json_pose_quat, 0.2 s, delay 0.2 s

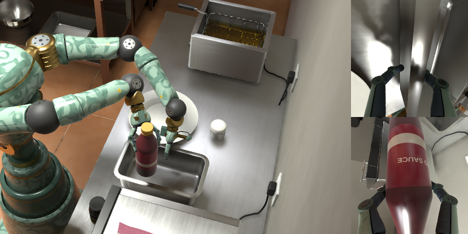R 509 23 299, 58 -50 -64, 66 76 0, 53, tips 0 -33 96, 0 31 97. L 505 168 63, 9 -42 -90, 19 -88 43, 15, tips 0 13 96, 0 -13 96. Camera 885 -629 1365, -26 57 -78, 88 47 5
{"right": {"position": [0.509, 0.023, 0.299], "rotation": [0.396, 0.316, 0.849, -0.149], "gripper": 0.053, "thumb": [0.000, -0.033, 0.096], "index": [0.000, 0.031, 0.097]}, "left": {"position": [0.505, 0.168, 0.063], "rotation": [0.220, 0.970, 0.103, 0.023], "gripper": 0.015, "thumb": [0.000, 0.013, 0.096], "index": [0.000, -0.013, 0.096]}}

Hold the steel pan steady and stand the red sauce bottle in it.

{"right": {"position": [0.499, 0.039, 0.288], "rotation": [0.411, 0.199, 0.885, -0.091], "gripper": 0.038, "thumb": [0.000, -0.007, 0.091], "index": [0.000, -0.008, 0.082]}, "left": {"gripper": 0.005, "thumb": [0.000, 0.007, 0.096], "index": [0.000, -0.008, 0.096]}}
